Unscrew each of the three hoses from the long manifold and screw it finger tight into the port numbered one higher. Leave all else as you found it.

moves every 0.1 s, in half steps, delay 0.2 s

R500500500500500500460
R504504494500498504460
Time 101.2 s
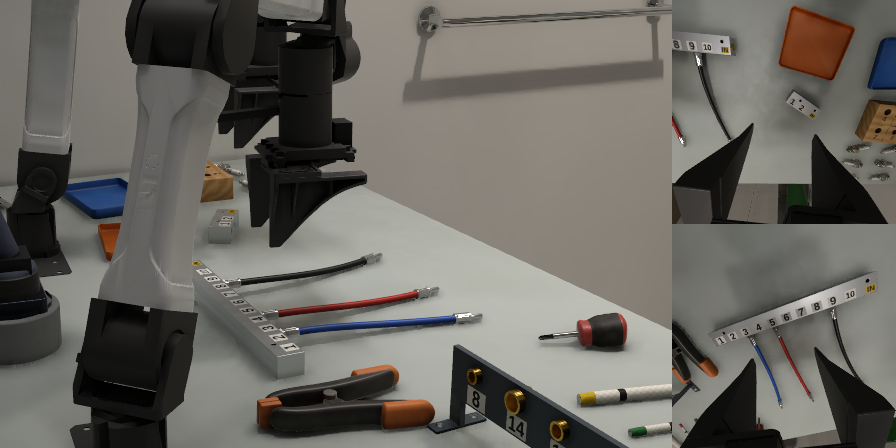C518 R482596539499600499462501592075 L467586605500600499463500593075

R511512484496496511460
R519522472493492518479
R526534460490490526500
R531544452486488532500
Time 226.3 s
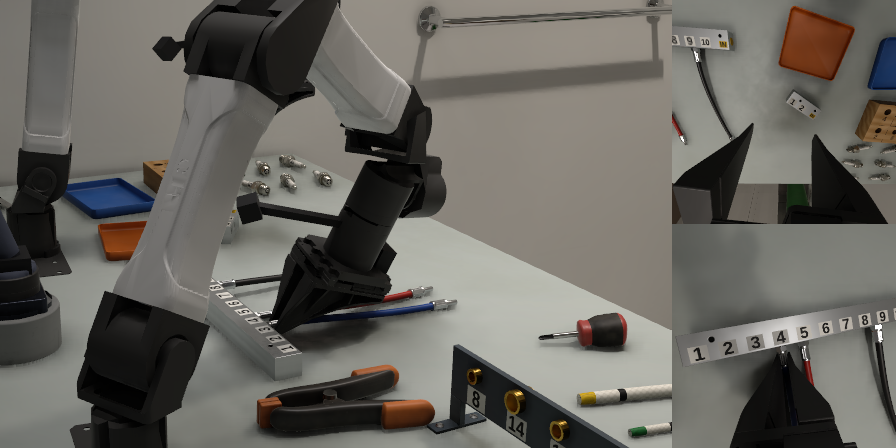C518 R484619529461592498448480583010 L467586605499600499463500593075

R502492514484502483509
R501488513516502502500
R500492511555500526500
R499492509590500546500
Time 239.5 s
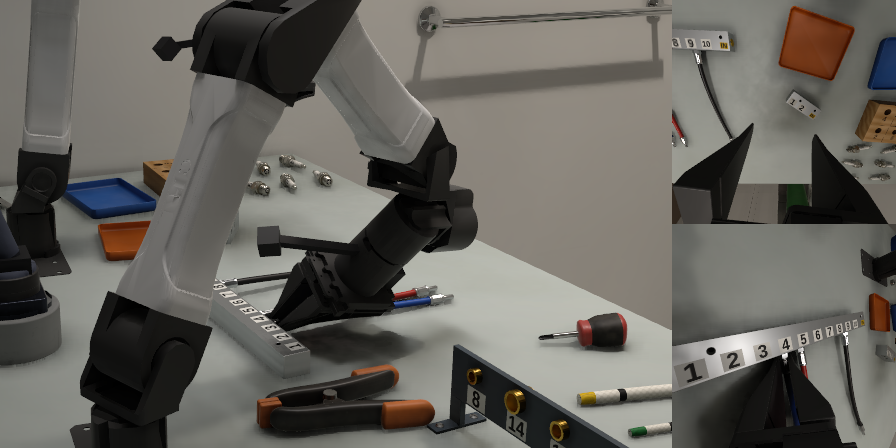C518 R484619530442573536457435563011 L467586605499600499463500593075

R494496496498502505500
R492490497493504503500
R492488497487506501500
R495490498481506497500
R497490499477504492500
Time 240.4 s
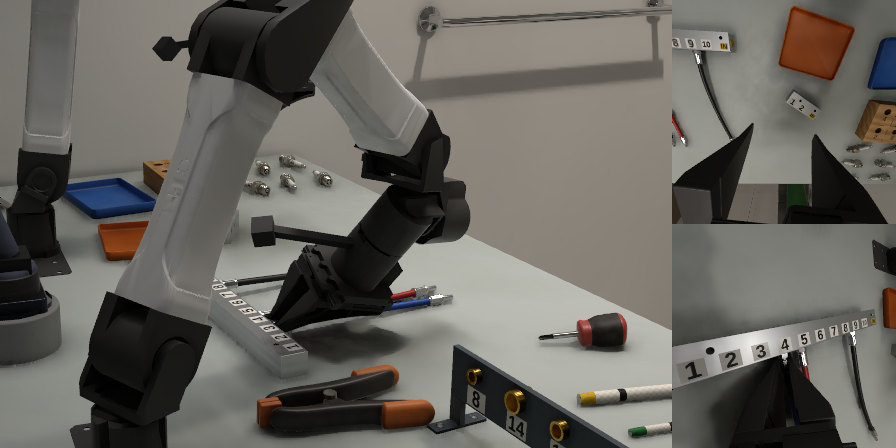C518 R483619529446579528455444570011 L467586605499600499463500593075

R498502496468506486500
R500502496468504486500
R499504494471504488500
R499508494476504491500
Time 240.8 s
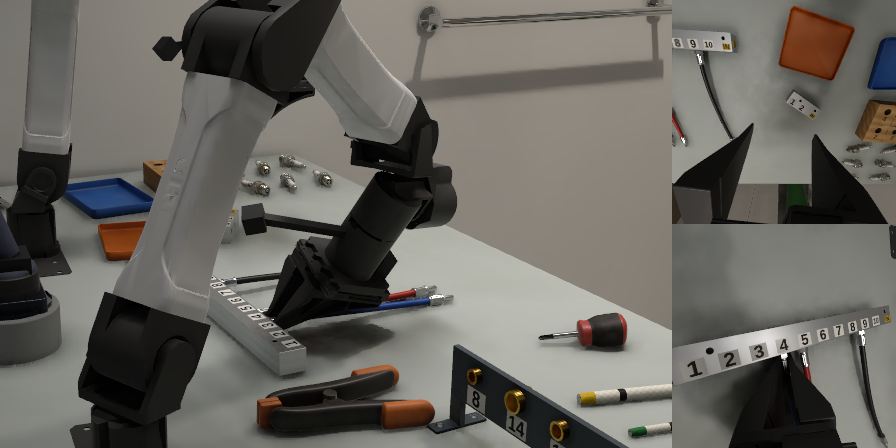C518 R483618530451585519452455576011 L467586605499600499463500593075

hold
hold
hold
R498502494486506497510
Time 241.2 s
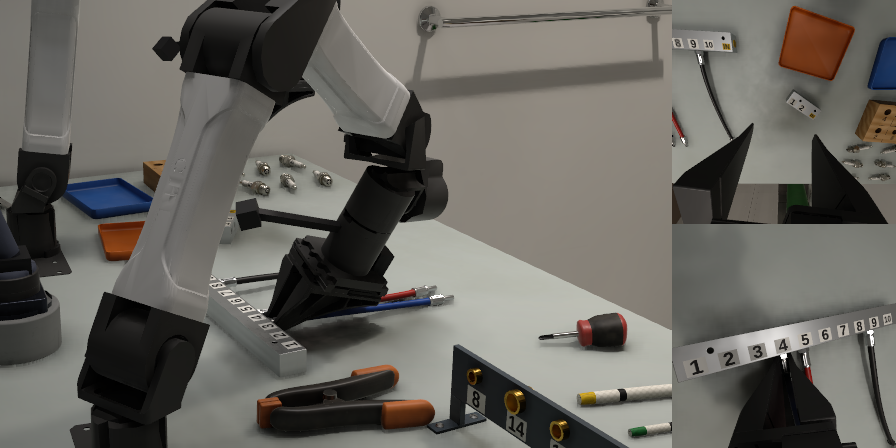C518 R483619530454588514451462578012 L467586605499600499463500593075

R498502494486506497509
hold
hold
R498502496
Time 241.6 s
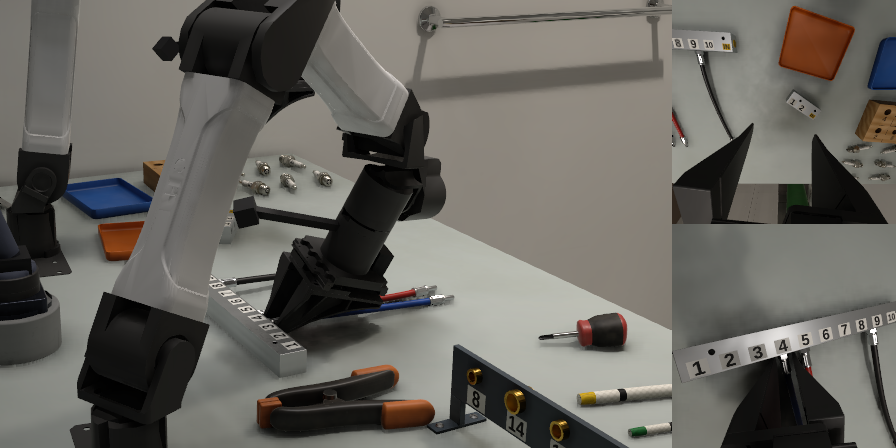C518 R483619530456589512452465580021 L467586605499600499463500593075

hold
R498502496496500500500
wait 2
R503478497 L502508484492500501460
R509454492 L501516467483502501460
R516424482495500498500 L502530449472502501460
R523402468497502493500 L502540434464502502479
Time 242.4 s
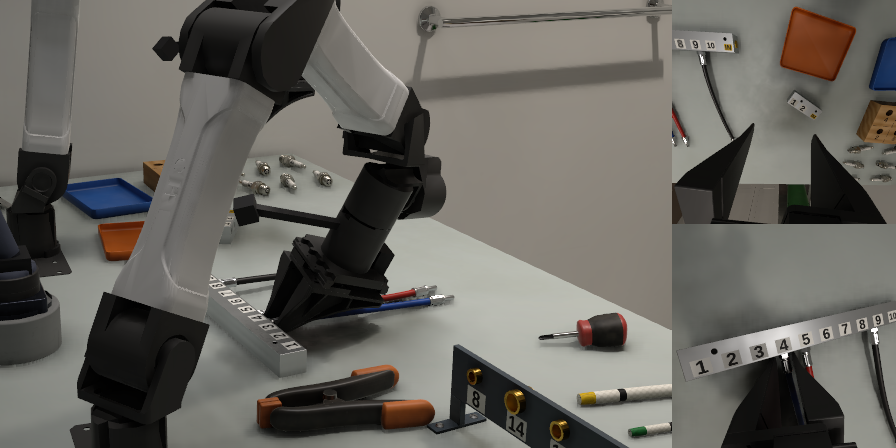C518 R483618529456589511452466581021 L467586604500600497463503593062

R530396443496508485500 L503544425460502502500
R533408425494512476500 L504544422458502503500
R535430415492514471500 L505544421458502503500
R536450406489514465500 L505546420459504505500
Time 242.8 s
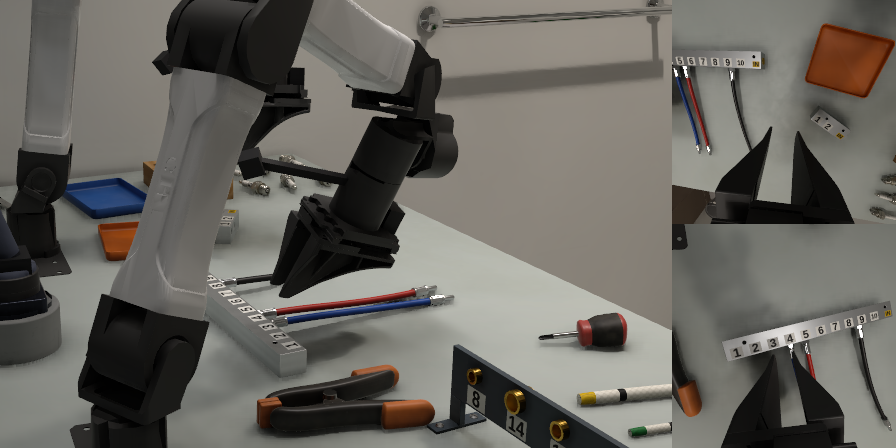C518 R487604523460591508453472584021 L467591593500597477464521591030

R532468403486516467500 L502548423459504505500
R531478406486518467500 L502548423459502505500
R528486418487518469500 L503548425458502503500
R525492431488516472500 L503546425459502505500
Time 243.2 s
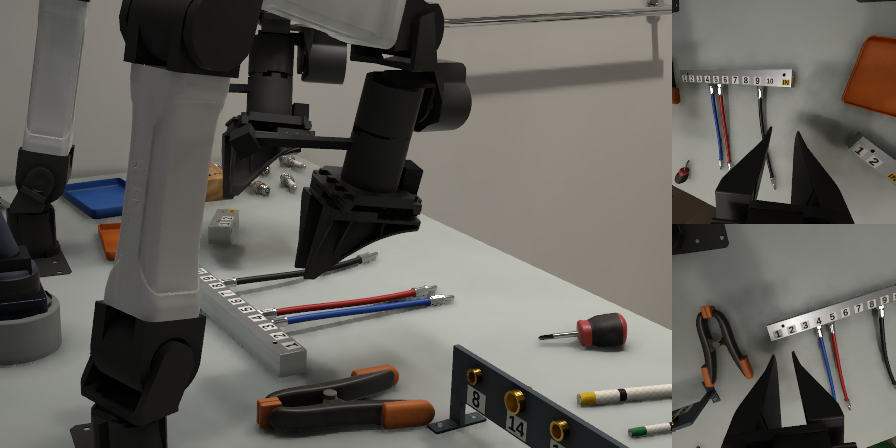C518 R494596509479598506456485588021 L468598581498589455466542584030

R517496449491512478500 L502544429460502504500
R512498462493510483500 L500542439465502504500
L499538452474502505500
R503498488 L498532466482502503500
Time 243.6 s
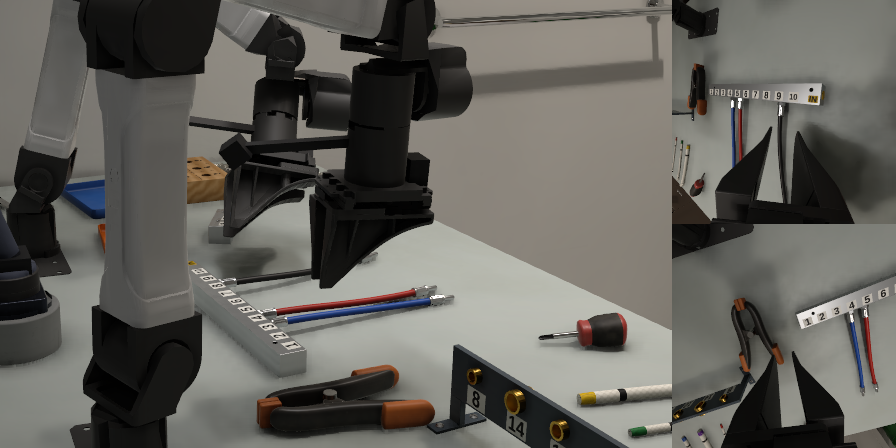C518 R497595498494600501461497592021 L469606569497576435466560573030

L498522479
hold
L497506493497500503500
hold
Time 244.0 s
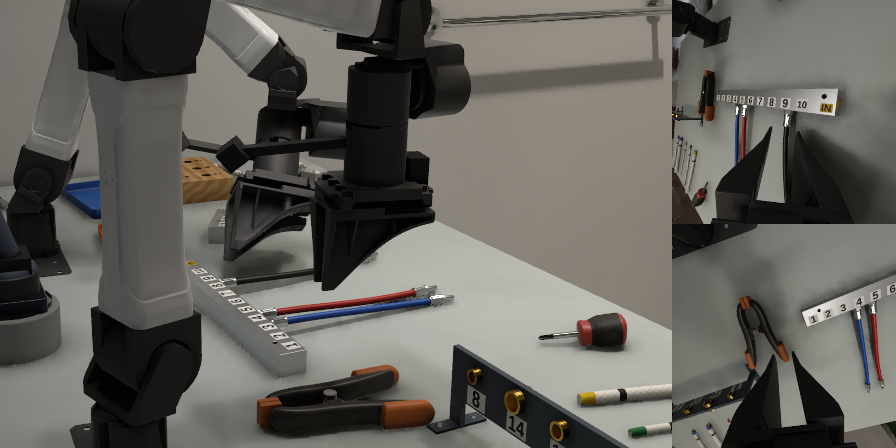C518 R498594497496600500462499593021 L470610564496570429467567567030

hold
L496510491496496506500
L497516488496494506500
L495524483494494507500
L493528479496494506500
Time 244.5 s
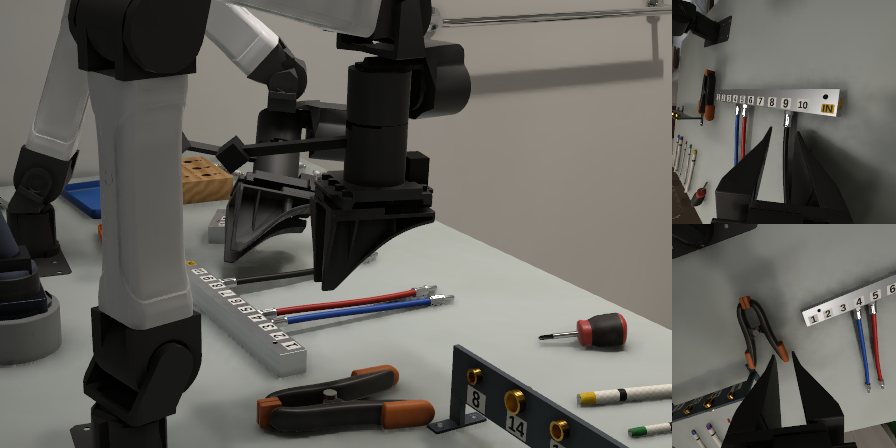C518 R498594497496600500462499593021 L470610564497569428466567566030

L492530477496494506500
L492528475
L492526475
L491522478498500505493
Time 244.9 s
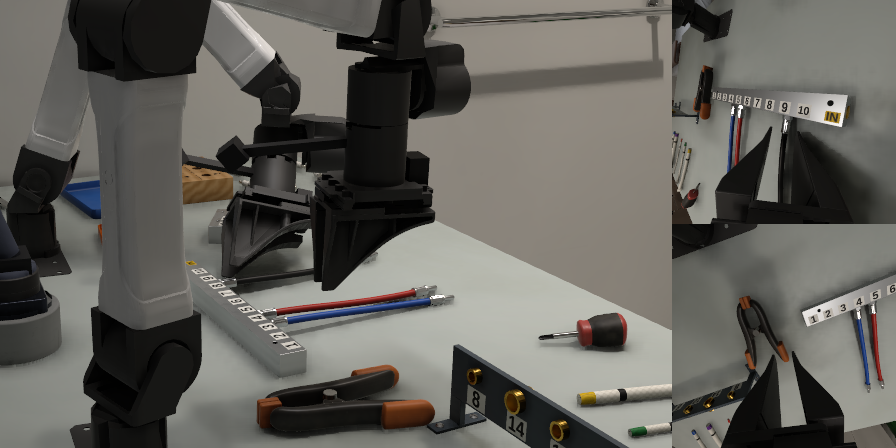C518 R498594497496600500462499593021 L470614561498568427462567564030

L492518482
L494514485
hold
hold
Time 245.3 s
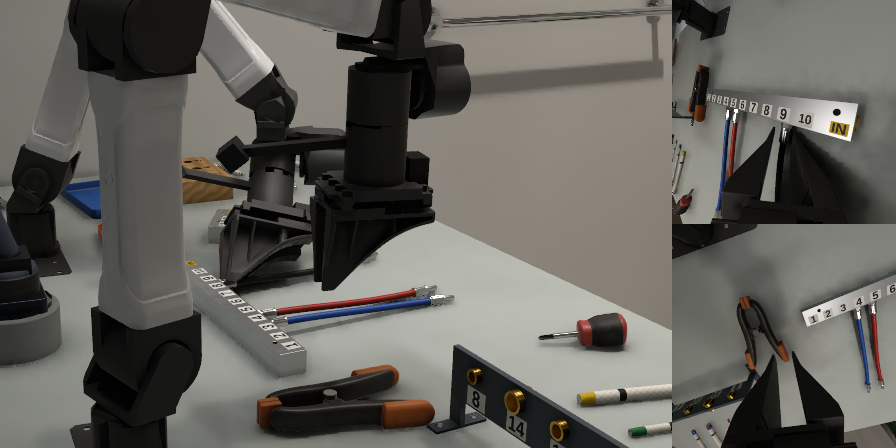C518 R498594497496600500462499593021 L469617558498568427461567564023

hold
L494508492498500501496
hold
hold
L492506492498502501487
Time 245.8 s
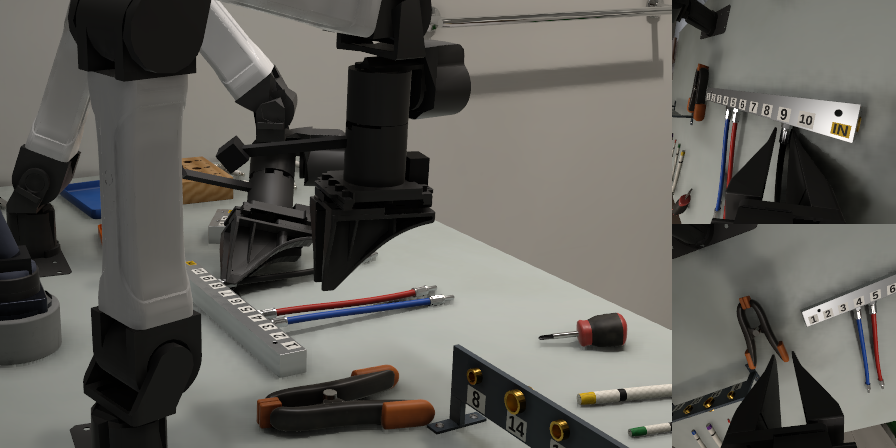C518 R498594497496600500462499593021 L469618558498568427461567563019

hold
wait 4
L497506493502502506500
L497510493513502510500
L498512494536504524500
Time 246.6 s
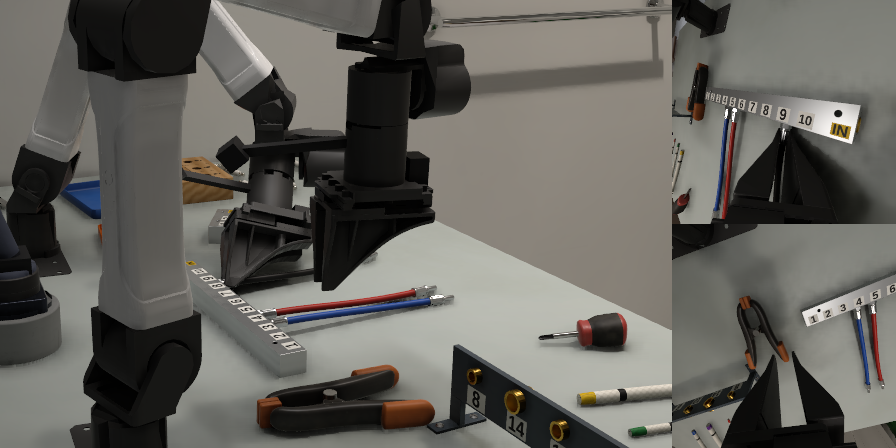C518 R498594497496600500462499593021 L469618558498568427460566563010

L499512498560504537500
L498510501577504547500
L499508503585504551500
L497506503587504550500
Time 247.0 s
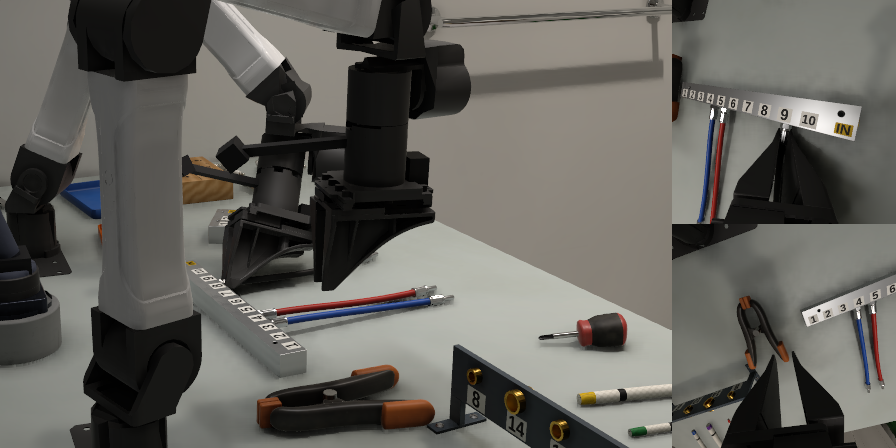C518 R498594497496600500462499593021 L469618558487581444453545576010

L500504504581504546500
L501504502562504532500
L503502501539504520510
hold
